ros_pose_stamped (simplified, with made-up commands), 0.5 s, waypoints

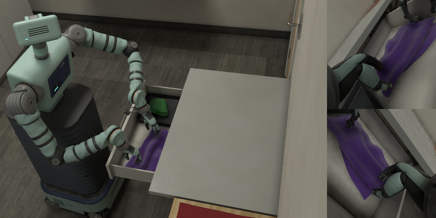R 482 -122 706, -23 -3 -97, 97 12 -23, 30, tips 13 18 105, 18 61 105, 4 61 106. L 507 78 701, -2 -4 -100, -92 38 1, 42, tips 12 -12 104, 18 -66 106, 3 -67 106. Base. Camera 1181 -1141 2320, -30 62 -73, 94 34 -10
right_pose: {position: {x: 0.4819, y: -0.1223, z: 0.7061}, orientation: {x: -0.659, y: -0.743, z: 0.087, w: 0.076}}
right_gripper: {position: 0.0299}
right_thumb: {thumb_x: 0.0126, thumb_y: 0.0181, thumb_z: 0.1049}
right_index: {index_x: 0.0179, index_y: 0.0606, index_z: 0.1055}
right_middle: {middle_x: 0.0037, middle_y: 0.0605, middle_z: 0.1055}
left_pose: {position: {x: 0.5066, y: 0.0783, z: 0.7007}, orientation: {x: 0.556, y: -0.831, z: 0.008, w: 0.020}}
left_gripper: {position: 0.0417}
left_thumb: {thumb_x: 0.0124, thumb_y: -0.0122, thumb_z: 0.1044}
left_index: {index_x: 0.0177, index_y: -0.0662, index_z: 0.1056}
left_middle: {middle_x: 0.0035, middle_y: -0.0667, middle_z: 0.1055}
base: {forward: 0.0000, left: 0.0000, turn_left: 0.000}

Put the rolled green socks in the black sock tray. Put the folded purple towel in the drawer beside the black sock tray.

right_pose: {position: {x: 0.4820, y: -0.1197, z: 0.7003}, orientation: {x: -0.666, y: -0.736, z: 0.093, w: 0.082}}
right_gripper: {position: 0.0301}
right_thumb: {thumb_x: 0.0128, thumb_y: 0.0178, thumb_z: 0.1049}
right_middle: {middle_x: 0.0037, middle_y: 0.0606, middle_z: 0.1055}
left_pose: {position: {x: 0.5101, y: 0.0776, z: 0.6993}, orientation: {x: 0.651, y: -0.759, z: 0.001, w: -0.001}}
left_gripper: {position: 0.0419}
left_thumb: {thumb_x: 0.0125, thumb_y: -0.0119, thumb_z: 0.1044}
left_middle: {middle_x: 0.0035, middle_y: -0.0668, middle_z: 0.1055}
